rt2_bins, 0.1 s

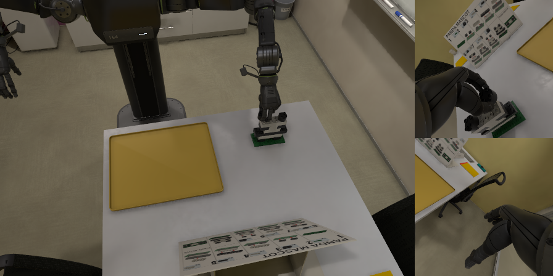R 408 -351 1057, 0 0 -100, 100 0 0, 81, tips 13 -10 103, 18 89 104, 3 90 105, -11 90 102, -24 88 86. L 574 431 922, 0 0 -100, -100 3 0, 25, tips 12 -20 104, 20 -57 105, 5 -57 105, -9 -36 47, -18 -35 43. Base. Camera 1183 98 1709, -57 12 -81, 20 98 1

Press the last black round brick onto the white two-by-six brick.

0 128 128 128 128 128 128 0 128 128 128 128 128 128 128 128 128 128 128 128 128 128 128 127 130 124 128 128 128 224 128 128 128 128 128 128 128 128 128 128 128 128 128 128 128 128 128 128
